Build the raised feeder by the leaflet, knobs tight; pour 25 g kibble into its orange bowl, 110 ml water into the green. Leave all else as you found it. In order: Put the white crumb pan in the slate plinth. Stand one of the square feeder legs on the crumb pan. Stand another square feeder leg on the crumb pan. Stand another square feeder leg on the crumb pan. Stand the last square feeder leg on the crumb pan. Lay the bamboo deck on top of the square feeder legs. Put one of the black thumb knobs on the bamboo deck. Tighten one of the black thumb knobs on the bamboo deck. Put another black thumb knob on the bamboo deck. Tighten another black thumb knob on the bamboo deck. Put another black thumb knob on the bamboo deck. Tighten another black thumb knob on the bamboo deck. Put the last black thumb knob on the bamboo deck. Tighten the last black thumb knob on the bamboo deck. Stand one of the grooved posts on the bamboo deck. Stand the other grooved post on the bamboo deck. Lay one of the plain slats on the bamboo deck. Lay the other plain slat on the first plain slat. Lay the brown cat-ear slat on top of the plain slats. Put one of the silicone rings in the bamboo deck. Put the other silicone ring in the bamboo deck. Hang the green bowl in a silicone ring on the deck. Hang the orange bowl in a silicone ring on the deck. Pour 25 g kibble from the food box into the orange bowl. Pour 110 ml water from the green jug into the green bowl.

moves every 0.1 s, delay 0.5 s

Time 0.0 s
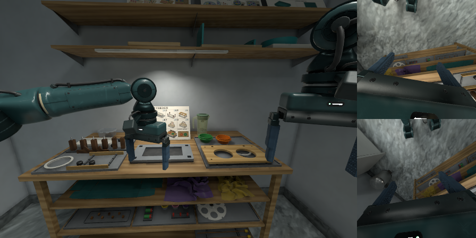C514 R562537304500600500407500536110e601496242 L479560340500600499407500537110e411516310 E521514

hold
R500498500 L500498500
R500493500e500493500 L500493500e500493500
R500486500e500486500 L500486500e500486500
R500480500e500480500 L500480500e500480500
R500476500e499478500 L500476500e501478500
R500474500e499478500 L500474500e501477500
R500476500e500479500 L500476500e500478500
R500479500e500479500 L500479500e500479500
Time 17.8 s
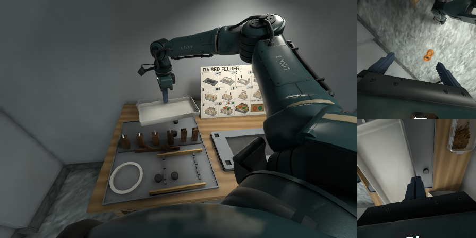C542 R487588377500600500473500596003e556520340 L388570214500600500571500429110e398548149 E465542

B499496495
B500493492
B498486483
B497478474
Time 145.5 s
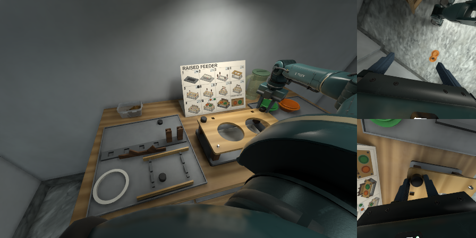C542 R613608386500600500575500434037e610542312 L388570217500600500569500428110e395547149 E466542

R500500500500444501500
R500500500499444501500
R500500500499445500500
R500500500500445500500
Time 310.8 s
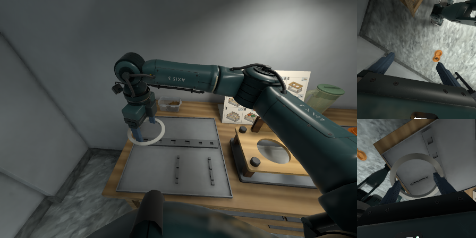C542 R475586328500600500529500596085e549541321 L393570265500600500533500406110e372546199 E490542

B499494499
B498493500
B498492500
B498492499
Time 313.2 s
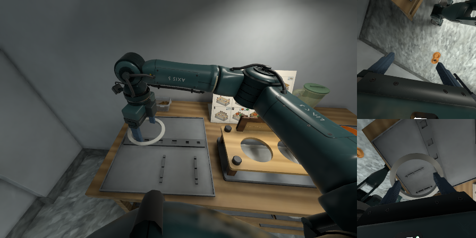C542 R475586328500600500529500596085e550541321 L393570264500600500533500406110e373546199 E490542

B497490499
B498490499
B498490499
B498490499
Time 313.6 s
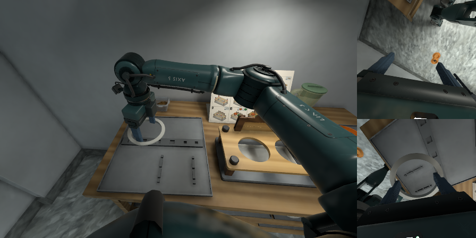C542 R475586328500600500529500596085e550541321 L393570264500600500533500406110e373546199 E490542

B498490499
B498491499
B498493500
L500500500 B498494500
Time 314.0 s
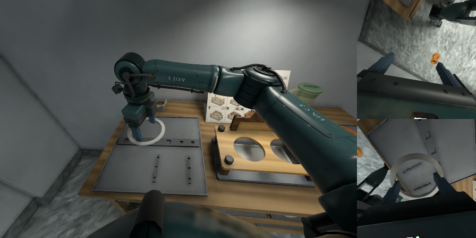C542 R475586328500600500529500596085e550541321 L393570265500600500533500406110e373546199 E490542

B499495499
B499496499
hold
B500499500
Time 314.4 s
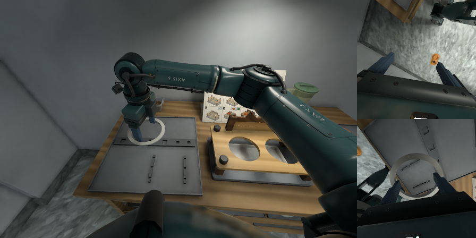C542 R475586328500600500529500596085e549541321 L393570264500600500533500406110e372546199 E490542

B500499500
B499497500
B499495500
B499494499
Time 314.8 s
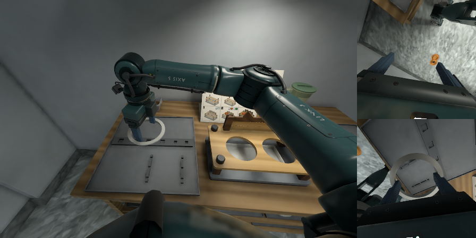C542 R475586328500600500529500596085e549541321 L393570264500600500533500406110e372546199 E490542

B499493499
B498492499
B498491500
B498490499
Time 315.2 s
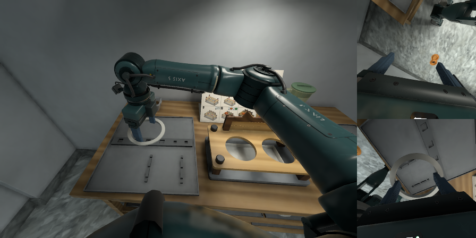C542 R475586328500600500529500596085e550541321 L393570264500600500533500406110e373546199 E490542

B498490499
B497490499
B497490499
B498490499
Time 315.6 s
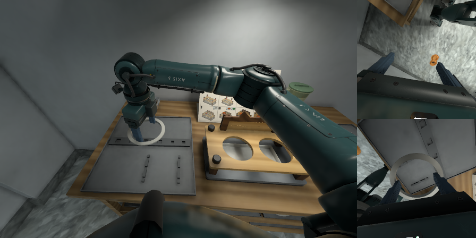C542 R475586328500600500529500596085e550541321 L393570264500600500533500406110e373546199 E490542

B499491499
B498492499
B498493499
B499494500
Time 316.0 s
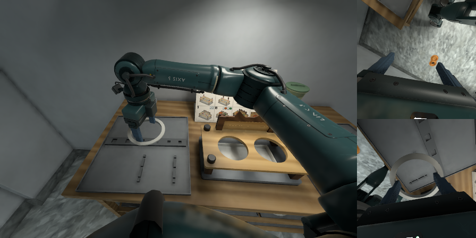C542 R475586328500600500529500596085e550541321 L393570264500600500533500406110e373546199 E490542

B499496500
B499497500
hold
hold
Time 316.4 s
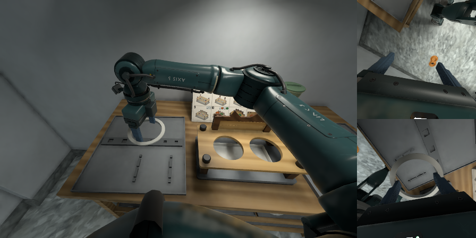C542 R475586328500600500529500596085e549541321 L393570264500600500533500406110e372546199 E490542

B500499500
B500497499
B499494499
B498493499
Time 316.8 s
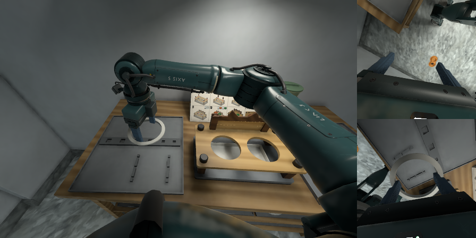C542 R475586328500600500529500596085e549541321 L393570264500600500533500406110e372546199 E490542

B498492500
B498492499
B498491499
B498490499
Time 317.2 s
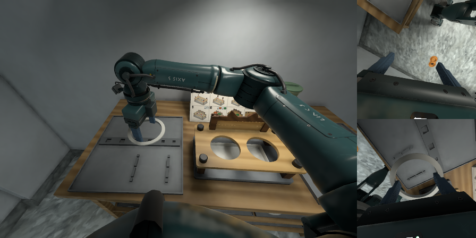C542 R475586328500600500529500596085e550541321 L393570264500600500533500406110e373546199 E490542

B498489499
B498490499
B498491499
B498491499
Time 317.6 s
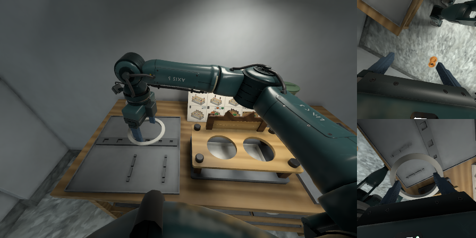C542 R475586328500600500529500596085e550541321 L393570264500600500533500406110e373546199 E490542

B498491499
B498492500
B498493500
B499495499
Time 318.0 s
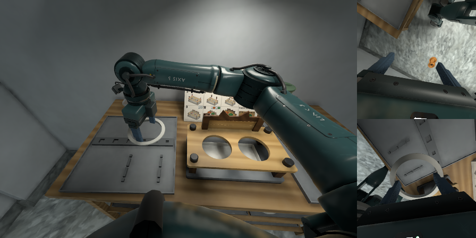C542 R475586328500600500529500596085e549541321 L393570264500600500533500406110e372546199 E490542

B499497499
B500498500
hold
B500499500
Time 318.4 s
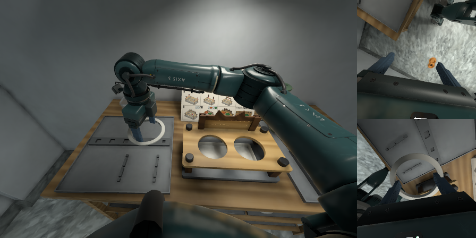C542 R475586328500600500529500596085e549541321 L393570264500600500533500406110e372546199 E490542

B499497500
B499495499
B499494499
B498493499
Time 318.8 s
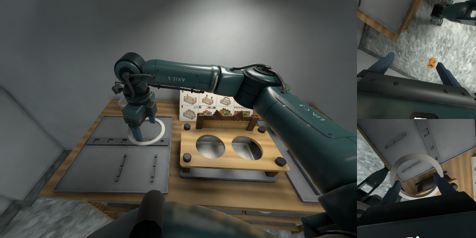C542 R475586328500600500529500596085e549541321 L393570264500600500533500406110e372546199 E490542

B498492500
B498491499
B498491499
B498490499
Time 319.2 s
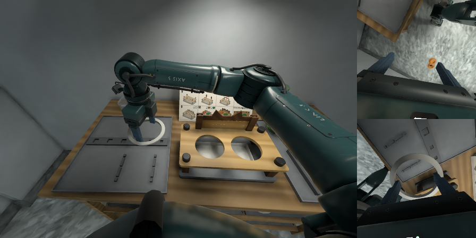C542 R475586328500600500529500596085e549541321 L393570265500600500533500406110e372546199 E490542

B498490499
B498490499
B498490499
B498491499
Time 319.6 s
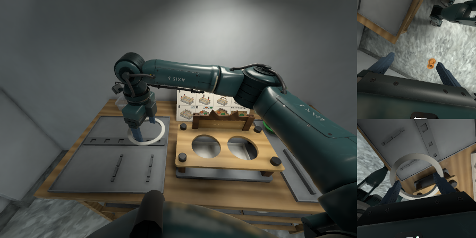C542 R475586328500600500529500596085e550541321 L393570264500600500533500406110e373546199 E490542

B498492499
B498493500
B498494500
B499496500
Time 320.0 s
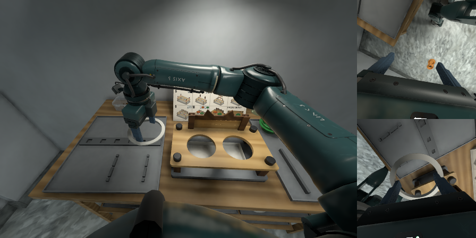C542 R475586328500600500529500596085e550541321 L393570264500600500533500406110e373546199 E490542

B500497499
hold
hold
B499498500
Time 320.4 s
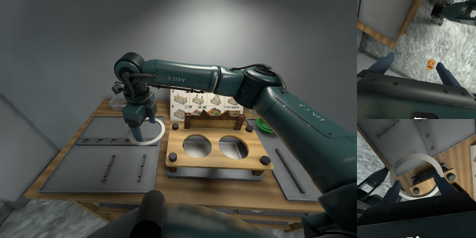C542 R475586328500600500529500596085e549541321 L393570264500600500533500406110e372546199 E490542

B499496500
B499495500
B499494499
B498492499
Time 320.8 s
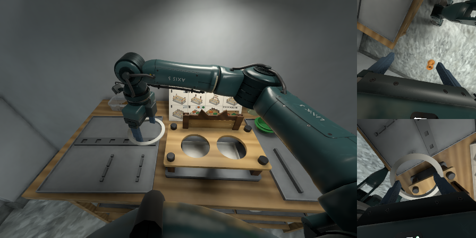C542 R475586328500600500529500596085e549541321 L393570264500600500533500406110e372546199 E490542

B498491499
B498491499
B498490499
B497490499
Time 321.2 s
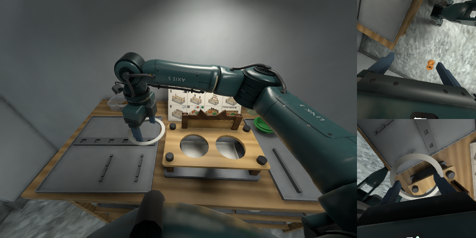C542 R475586328500600500529500596085e549541321 L393570264500600500533500406110e372546199 E490542

B497490499
B498490499
B498491500
B498492500
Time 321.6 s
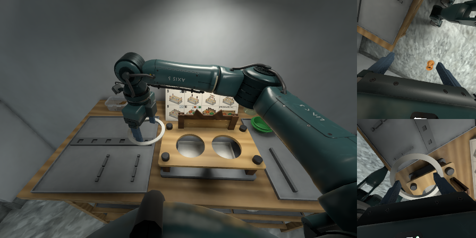C542 R475586328500600500529500596085e550541321 L393570264500600500533500406110e373546199 E490542

B498492499
B499493499
B499495499
B499497500
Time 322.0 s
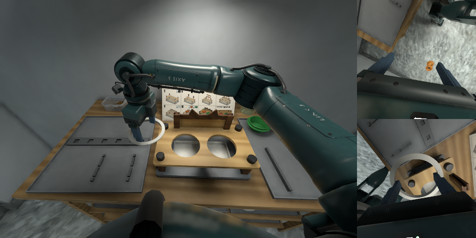C542 R475586328500600500529500596085e549541321 L393570264500600500533500406110e373546199 E490542

hold
B500499500
B500498500
B500497500
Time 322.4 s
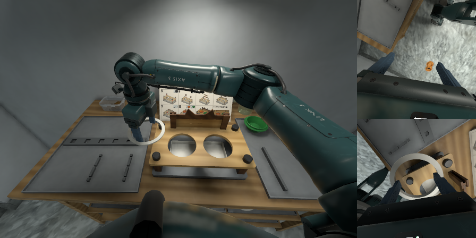C542 R474586328500600500529500596085e549541321 L393570264500600500533500406110e372546199 E490542

B499496499
B499494499
B498493499
B498492499
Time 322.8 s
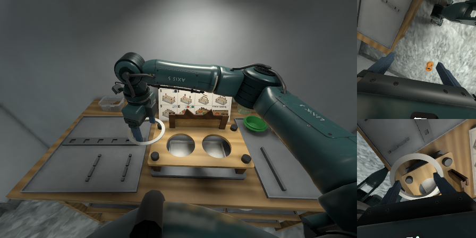C542 R475586328500600500529500596085e549541321 L393570264500600500533500406110e372546199 E490542

B498491499
B498490499
B498490499
B498490499
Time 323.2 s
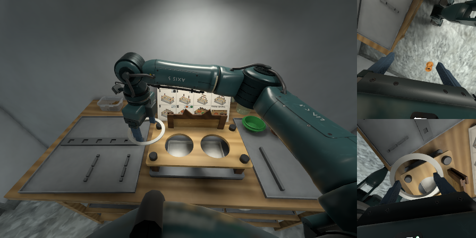C542 R475586328500600500529500596085e550541321 L393570265500600500533500406110e373546199 E490542

B498490500
B498490499
B498491499
B498492499
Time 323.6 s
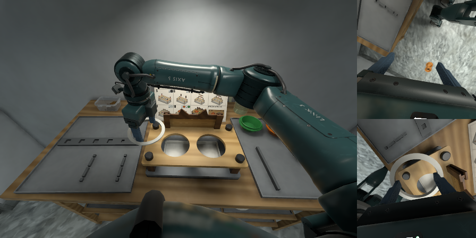C542 R475586328500600500529500596085e550541321 L393570264500600500533500406110e373546199 E490542

B498493500
B498494499
B499495499
B500497500
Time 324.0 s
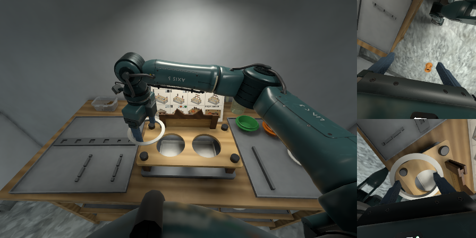C542 R475586328500600500529500596085e550541321 L393570264500600500533500406110e373546199 E490542

B500498500
B499498500
B499496500
B498493499
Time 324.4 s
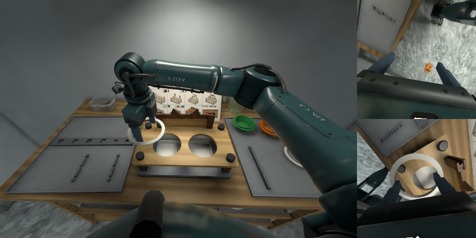C542 R475586328500600500529500596085e549541321 L393570264500600500533500406110e372546199 E490542

B498490499
B497487499
B497485499
B497484498
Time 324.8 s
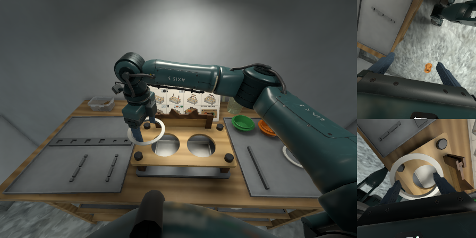C542 R475586328500600500529500596085e549541321 L393570264500600500533500406110e373546199 E490542

B497485498
B497488499
B497490499
B498493499
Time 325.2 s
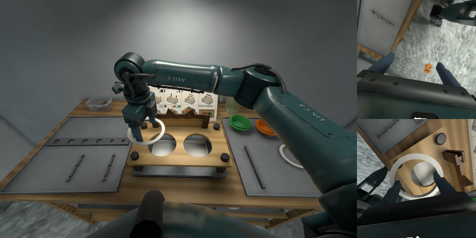C542 R475586328500600500529500596085e550541321 L393570264500600500533500406110e373546199 E490542

hold
hold
hold
hold
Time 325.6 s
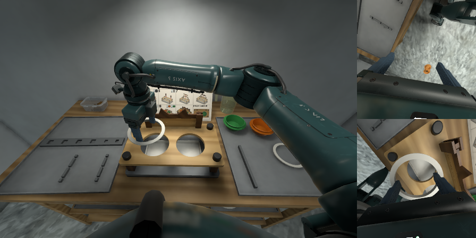C542 R474586328500600500529500596085e549541321 L393570264500600500533500406110e372546199 E490542

hold
hold
hold
hold
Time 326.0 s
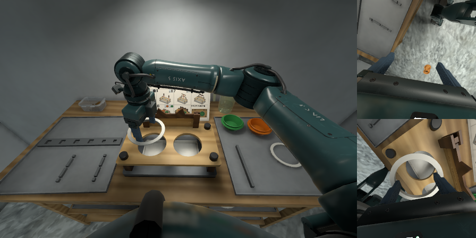C542 R475586328500600500529500596085e549541321 L393570264500600500533500406110e372546199 E490542

hold
hold
hold
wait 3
R501510506
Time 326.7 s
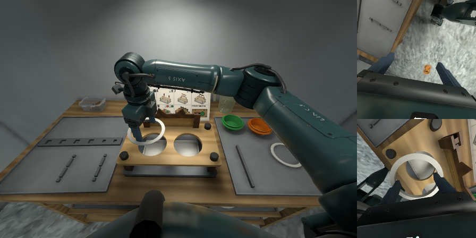C542 R475586328500600500529500596085e549541321 L393570264500600500533500406110e372546199 E490542

R503521511500499500500
R503531511
R502535508500499500500
R501531504
R500522502
R500512501
hold
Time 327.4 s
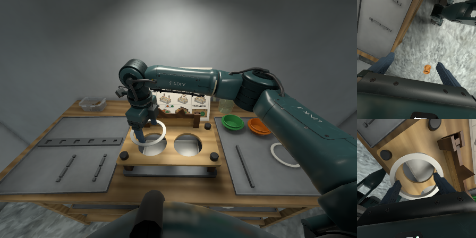C542 R475594331500600500528500596085e550545321 L393570264500600500533500406110e372546199 E490542

hold
hold
hold
hold
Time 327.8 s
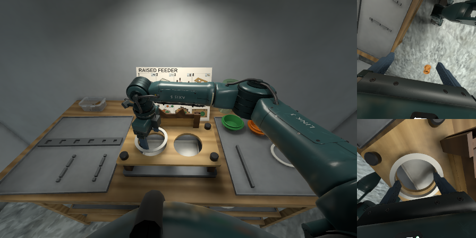C542 R476604333500600500528500596085e550550321 L393570264500600500533500406110e372546199 E490542

hold
R499500500
hold
hold
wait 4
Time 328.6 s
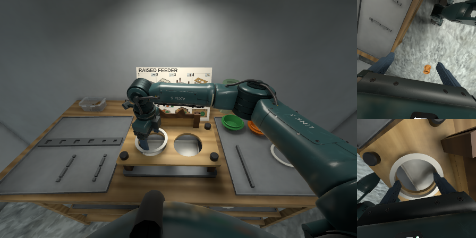C542 R475604333500600500528500596085e550550321 L393570264500600500533500406110e372546199 E490542

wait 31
R500501499
R501504499
R501505499
R501505499
R501505499
R501506499
R500505500
R500505500
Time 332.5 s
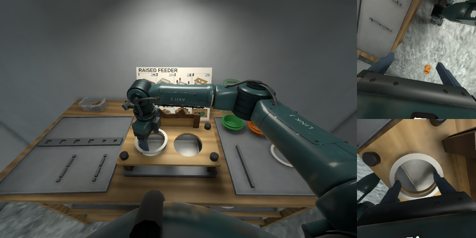C542 R476606332500600500528500596085e550550321 L393570264500600500533500406110e372546199 E490542

R500505500
R500506499
R500506500
R500505500
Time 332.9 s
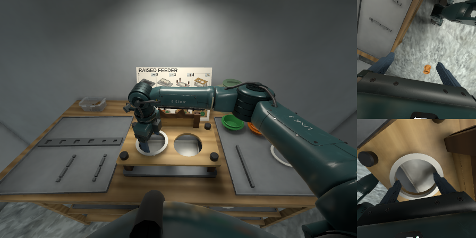C542 R476608332500600500528500596085e550552321 L393570264500600500533500406110e372546199 E490542

R500500500
hold
hold
hold
